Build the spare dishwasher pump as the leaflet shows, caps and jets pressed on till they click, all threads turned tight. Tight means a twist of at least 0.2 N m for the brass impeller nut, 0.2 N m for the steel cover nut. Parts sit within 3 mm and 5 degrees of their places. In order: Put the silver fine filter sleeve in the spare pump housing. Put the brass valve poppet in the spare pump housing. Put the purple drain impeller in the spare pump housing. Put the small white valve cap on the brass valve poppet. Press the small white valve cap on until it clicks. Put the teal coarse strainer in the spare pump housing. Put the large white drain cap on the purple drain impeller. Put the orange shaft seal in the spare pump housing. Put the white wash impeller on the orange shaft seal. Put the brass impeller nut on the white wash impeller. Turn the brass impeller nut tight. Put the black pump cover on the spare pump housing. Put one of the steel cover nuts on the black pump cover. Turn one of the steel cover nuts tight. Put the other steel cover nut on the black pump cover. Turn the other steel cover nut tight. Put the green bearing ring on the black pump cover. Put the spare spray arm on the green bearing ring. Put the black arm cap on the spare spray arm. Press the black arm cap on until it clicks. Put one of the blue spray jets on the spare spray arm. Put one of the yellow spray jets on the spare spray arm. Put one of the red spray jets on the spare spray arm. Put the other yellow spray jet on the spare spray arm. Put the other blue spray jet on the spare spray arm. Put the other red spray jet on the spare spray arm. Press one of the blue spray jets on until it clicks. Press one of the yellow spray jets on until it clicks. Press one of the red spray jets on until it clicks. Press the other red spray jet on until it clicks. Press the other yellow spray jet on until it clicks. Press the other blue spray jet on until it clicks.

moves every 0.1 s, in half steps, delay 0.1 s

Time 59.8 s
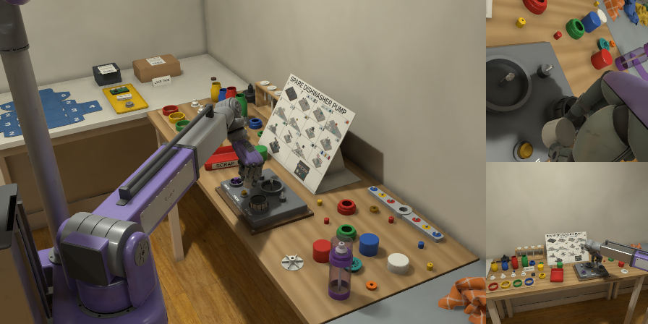C530 R490729613479598496578514439008t515528622i515569623m507532570r492528564l483531557e468676606

R490520508500498502500
hold
hold
hold
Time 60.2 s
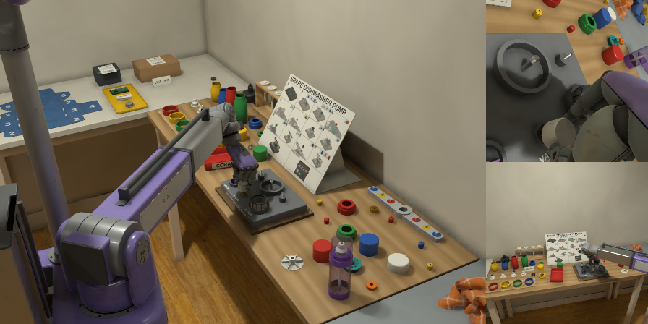C530 R488733615479598495579514440008t515528622i515569623m507532570r492528564l483531557e467678608

hold
hold
R503498497
hold
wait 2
